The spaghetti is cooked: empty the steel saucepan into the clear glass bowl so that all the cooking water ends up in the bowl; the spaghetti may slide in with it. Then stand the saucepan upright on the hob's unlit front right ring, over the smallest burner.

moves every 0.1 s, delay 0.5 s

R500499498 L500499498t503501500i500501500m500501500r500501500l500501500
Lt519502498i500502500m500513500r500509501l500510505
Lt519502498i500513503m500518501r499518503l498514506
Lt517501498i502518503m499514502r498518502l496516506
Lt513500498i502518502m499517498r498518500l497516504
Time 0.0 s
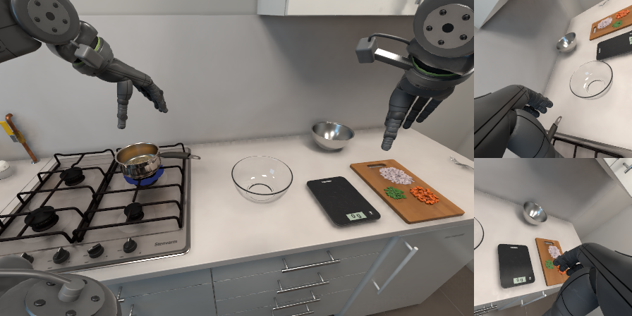C534 R566541330500600500558500581081t513490603i518589604m503590605r489590602l476588586e579497238 L453543354500600500442500418081t513510603i518411604m503410605r489410602l476412586e395520279

Lt513500497i501518500m500517497r500518498l499516502
Lt517499495i499518498m501517496r501517497l501516501
Lt518498493i499517497m501515495r502516496l504515499
Lt518498493i499517496m501514495r502516494l505513498
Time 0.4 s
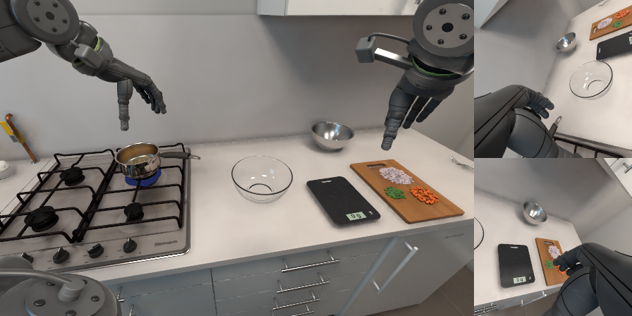C534 R566541330500600500558500581081t513490603i518589604m503590605r489590602l476588586e579497238 L453543354500600500442500418078t530512602i518419606m503424606r489422604l475423591e395520279

Lt516498492i499516494m500513495r502515493l504509498
Lt515497491i498515493m500512495r502514492l503507497
Lt515496490i499511494m501511495
Lt514496489i499507494r500505496l501504498
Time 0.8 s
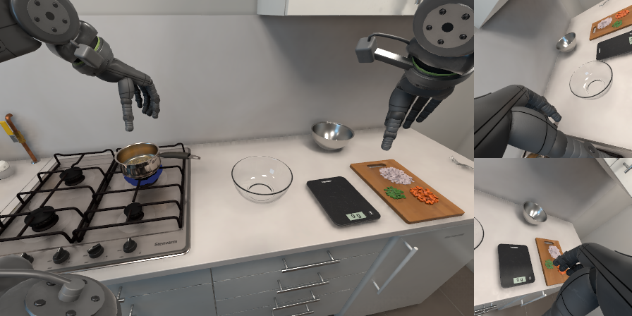C534 R566541330500600500558500581081t513490603i518589604m503590605r489590602l476588586e579497238 L453543354500600500442500419056t548512598i519443606m503444603r488444602l473443594e395520279

Lt513496489i500505495l501503497
Lt512495488i499503496l501503497
Lt511495488l502503497
Lt510494487
